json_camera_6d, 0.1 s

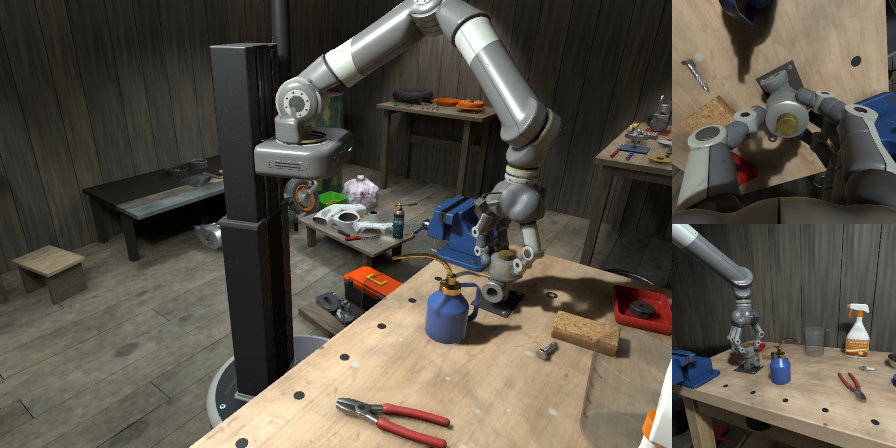R 356 75 954, -1 91 41, -37 -38 85, 57, tips 0 -36 176, 30 23 176, 0 44 179, -30 31 177. Camera 558, 1 -91 -41
{"arm": {"position": [0.356, 0.075, 0.954], "rotation": [-0.928, 0.143, -0.343, -0.371, -0.381, 0.847], "gripper": 0.057, "thumb": [0.000, -0.036, 0.176], "index": [0.030, 0.023, 0.176], "middle": [0.000, 0.044, 0.179], "ring": [-0.030, 0.031, 0.177]}}

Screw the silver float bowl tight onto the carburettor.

{"arm": {"position": [0.358, 0.075, 0.955], "rotation": [-0.927, 0.144, -0.345, -0.374, -0.381, 0.845], "gripper": 0.066, "thumb": [0.000, -0.043, 0.176], "index": [0.030, 0.034, 0.177], "middle": [0.000, 0.050, 0.179], "ring": [-0.030, 0.039, 0.178]}}
